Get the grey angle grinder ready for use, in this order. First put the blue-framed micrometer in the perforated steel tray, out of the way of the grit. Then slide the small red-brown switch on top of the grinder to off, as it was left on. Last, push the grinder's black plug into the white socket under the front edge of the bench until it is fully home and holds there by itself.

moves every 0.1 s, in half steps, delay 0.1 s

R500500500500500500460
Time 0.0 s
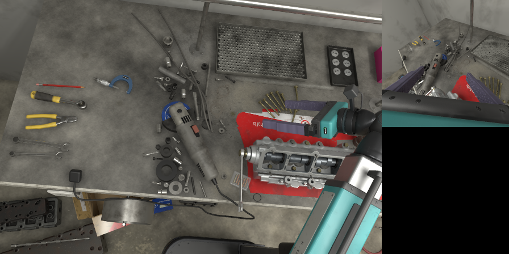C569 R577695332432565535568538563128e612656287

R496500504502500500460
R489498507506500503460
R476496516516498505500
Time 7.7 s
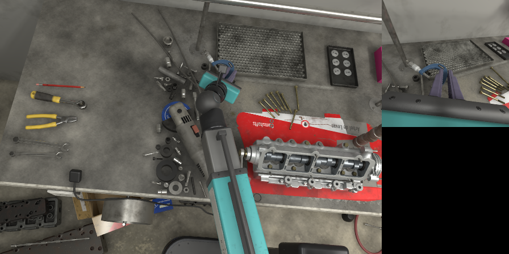C569 R562739394544555571585500448014e536698320

R575510581502516500500
R563512580502514500500
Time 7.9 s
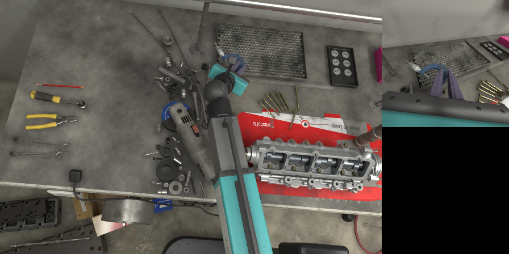C569 R569740400547555569583500444014e538698325

R554510573502510500500
R539506554502506500500
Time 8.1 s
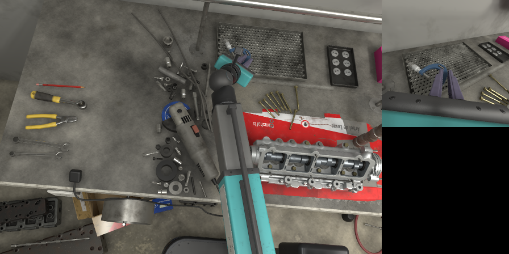C569 R577741410551555566579500439014e543700339

R523504534502504500500
R509500515
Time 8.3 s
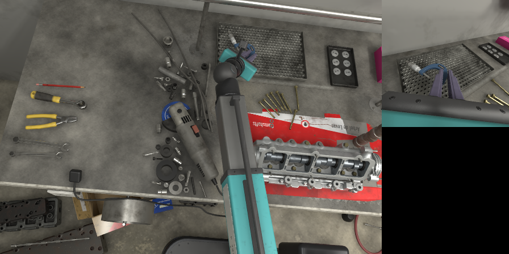C569 R580742414552555565578500438014e545701344

hold
hold
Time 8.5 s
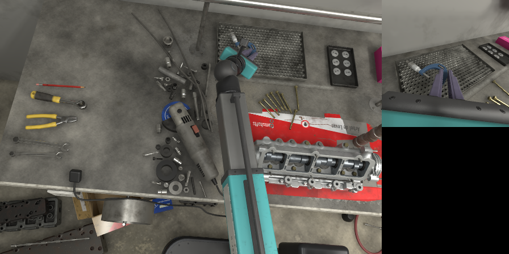C569 R580742415552555565578500437014e545701345

hold
hold
hold
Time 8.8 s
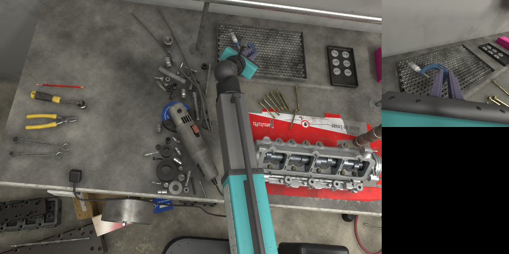C569 R580742415552555565578500438014e545701344

R498498500
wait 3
R500510502
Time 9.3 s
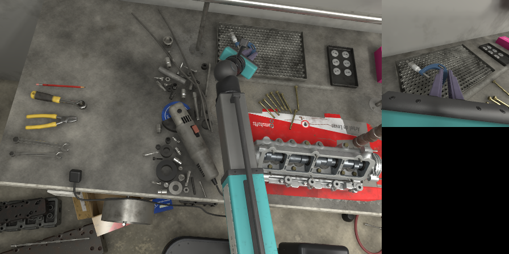C569 R580742415552555565578500438014e545701344

R502522502502500500500
R502534504
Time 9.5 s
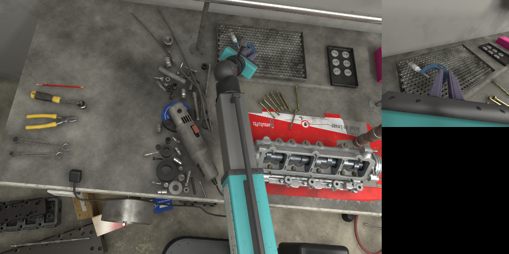C569 R580744415552555565578500438014e545703345

R502536504
R500532504
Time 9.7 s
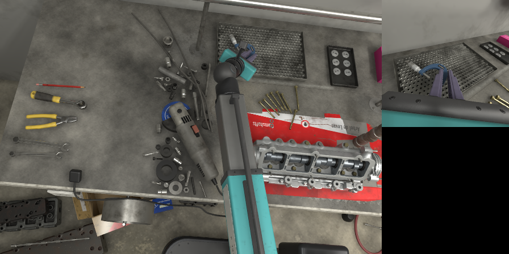C569 R580746415552555565578500438014e545705345

R500524500500500500520
R500512500
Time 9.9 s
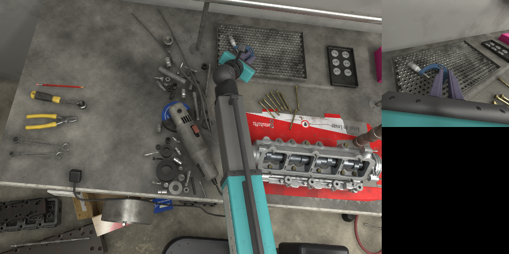C569 R580750416552554566578500437014e545709345

hold
hold
